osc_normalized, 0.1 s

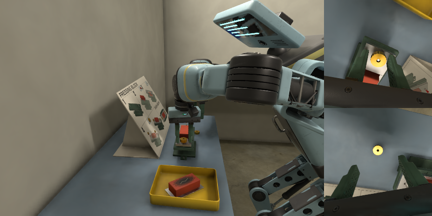R 444 -16 906, 0 0 -100, -46 89 0, 72. L 478 228 889, 1 1 -100, 96 26 1, 35. Base. Camera 387 916 1229, 23 -93 -30, -97 -23 -3

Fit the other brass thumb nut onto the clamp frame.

[0.000, 0.000, 0.000, 0.000, 0.000, 0.000, -0.31, 0.000, 0.000, 0.000, -0.003, 0.000, -0.015, 0.37, 0.000, 0.000, 0.000]
